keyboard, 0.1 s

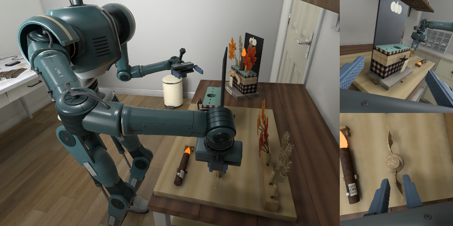R 106 457 457, 9 94 34, 97 0 -25, 24. L 75 382 1022, 34 -1 -94, -94 1 -34, 110. Base. Camera 545, -3 50 86, 100 7 0

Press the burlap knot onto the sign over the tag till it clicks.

-
